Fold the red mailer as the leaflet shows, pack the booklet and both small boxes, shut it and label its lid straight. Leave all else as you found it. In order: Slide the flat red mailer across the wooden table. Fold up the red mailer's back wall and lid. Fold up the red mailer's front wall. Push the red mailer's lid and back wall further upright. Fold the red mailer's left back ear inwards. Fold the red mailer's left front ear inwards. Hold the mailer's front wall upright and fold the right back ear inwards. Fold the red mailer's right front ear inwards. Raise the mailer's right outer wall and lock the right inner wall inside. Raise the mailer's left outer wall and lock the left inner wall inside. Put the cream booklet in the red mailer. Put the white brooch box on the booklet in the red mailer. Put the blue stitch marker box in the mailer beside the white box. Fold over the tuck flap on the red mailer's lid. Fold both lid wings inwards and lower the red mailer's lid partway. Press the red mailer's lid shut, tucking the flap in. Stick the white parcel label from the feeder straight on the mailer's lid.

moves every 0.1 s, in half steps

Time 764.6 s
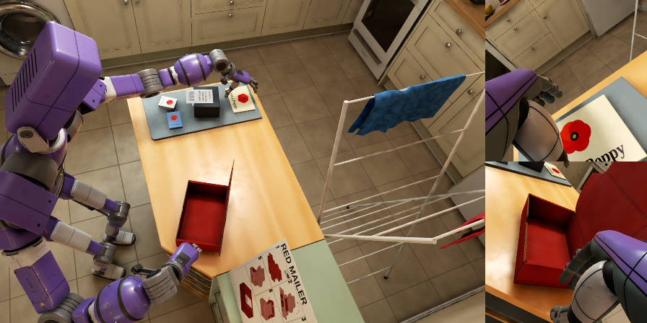C559 R484764315498600509553494585030t515524624i521570625m504570625r488571622e411749271 L531779505503600498404502471096t515521618i521386619m504385620r487384616e438738472

hold
hold
hold
L501522506
L503542510
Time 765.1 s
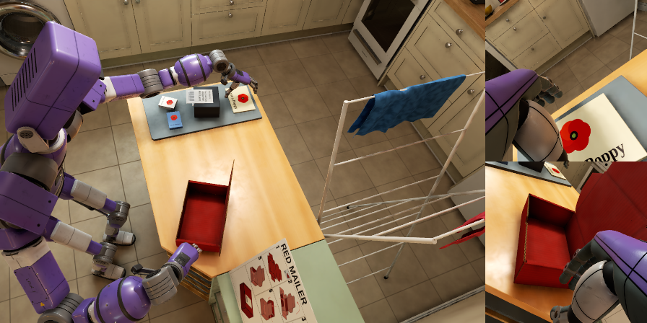C559 R484764315498600509553494585030t515524624i521570625m504570625r488571622e411749271 L531780505503600498404502471096t515521618i521386619m504385620r487384616e439738472

L505544509
L505536509
L504520504
hold
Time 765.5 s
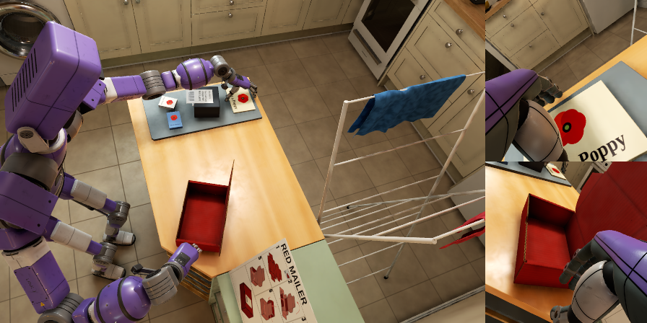C559 R484764315498600509553494585030t515524624i521570625m504570625r488571622e411749271 L532788507503600497404502471096t515521618i521386619m504385620r487384616e441738470

L500500500
hold
Lt500496502i500503502m500502502r500503502
Lt500491505i500509505m500508505r500509505
Lt500488506i500512506m500512505r500512505
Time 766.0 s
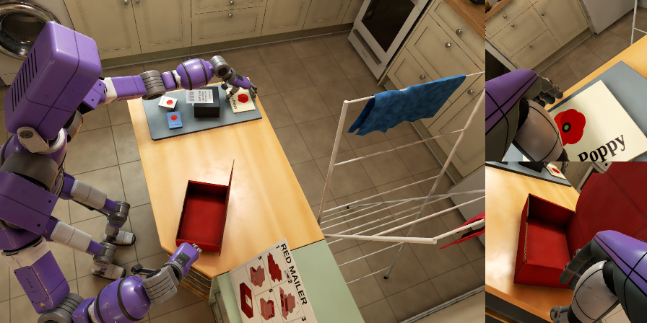C559 R484764315498600509553494585030t515524624i521570625m504570625r488571622e411749271 L532788507503600498404502471096t515518620i521388621m504387622r487387618e441738470

Lt500496502i500502501m500502500r500507503
Lt500493502i500504501m500501500r500505501
Lt500489502i500505501m500501500
L502500496t500486502i500506501
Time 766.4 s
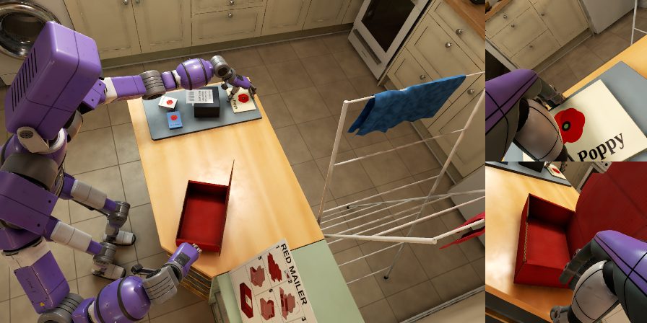C559 R484764315498600509553494585030t515524624i521570625m504570625r488571622e411749271 L532788507503600498404502471096t515512623i521396625m504392624r487396621e441738470

L511500469500498500500t500486503i500505502m500505502
L520502440t501483504i500509502m500507501r500504500
L525504424500498502500t501487504i500508502m500506501r500506500
L525506422t502494502i501505502m500504501
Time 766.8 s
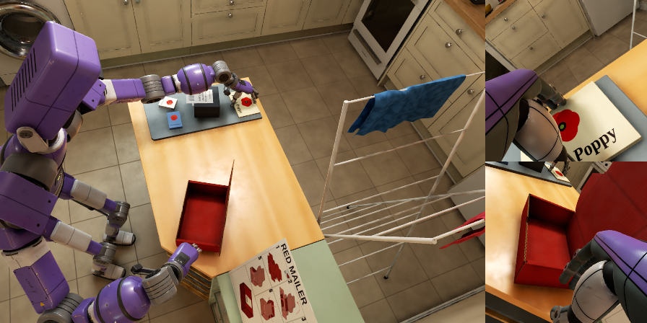C559 R484764315498600509553494585030t515524624i521570625m504570625r488571622e411749271 L536787497504600498405503470091t514504625i520401626m504396625r487399621e441742467

L525510420498498502500t501498501
L525510420498498502500t501500500i501498500
L525510420502498504500t500501500r500501500
L525512420503500506500
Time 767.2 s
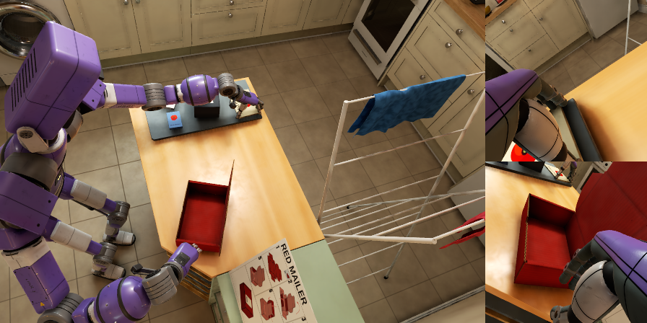C559 R484764315498600508553494585030t515524624i521570625m504570625r488571622e411749271 L541787481504600499405504468092t515504625i521400626m503394625r487402621e444745460

L523514422507500507500t500498500i500502500
L520512434511500507500t500504499i500498499m500501500r501495501
L514502461r500495500
Lr500496500
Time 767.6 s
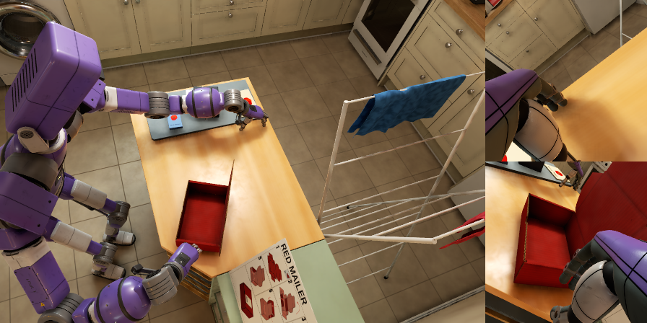C559 R484764314498600509553494585030t515524624i521570625m504570625r488571622e411749271 L546789468500600505405502468093t515507625i521399625m504398626r488398622e448746453

Li500499500
L500500500500500500500
hold
hold
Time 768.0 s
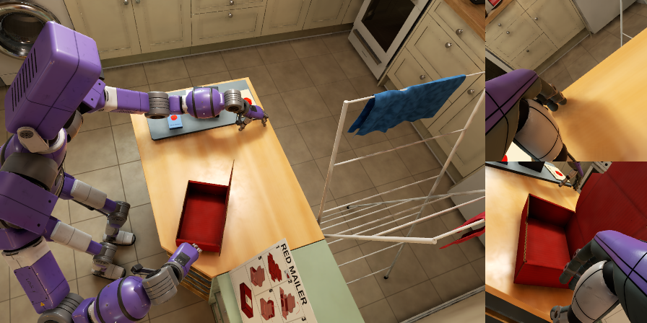C559 R484764315498600509553494585030t515524624i521570625m504570625r488571622e411749271 L546789468500600506405502468096t514509624i521398625m504398626r487397622e448746453

L494468522498498500500t501503499i500497499m500496500r500497500
L488442549494498497500t501508496i500492496m500491497r500491497
L476454586492498497500t500512494i500489494m500488495r500488495
L468486610492496497500r500491496
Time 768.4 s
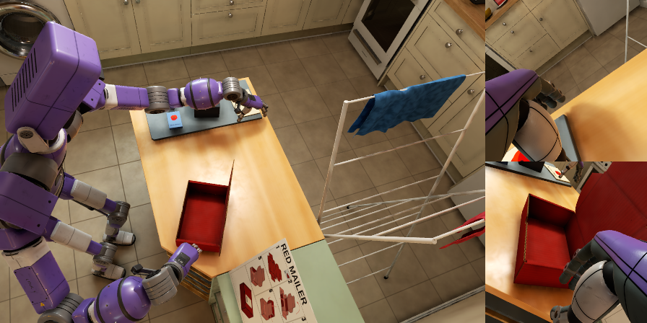C559 R484764314498600509553494585030t515524624i521570625m504570625r488571622e411749271 L543781478501600502406502466096t515515621i521392622m504390623r487390619e446744459

L470500606492496497500t500505497
L476502590494498497500
L482500569496498498500
L488500547
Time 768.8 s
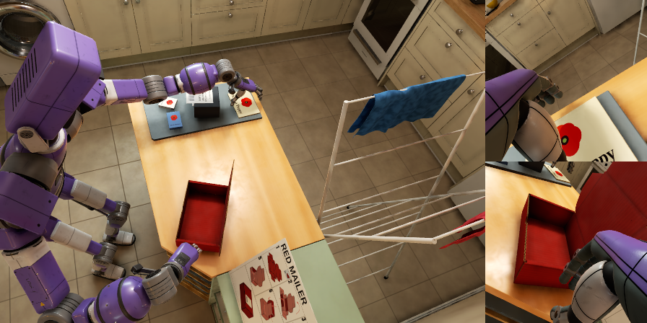C559 R484764315498600509553494585030t515524624i521570625m504570625r488571622e411749271 L537781498503600498407502464096t515520618i521387619m504386621r487385617e443740467

L494500524
L497500508
hold
hold
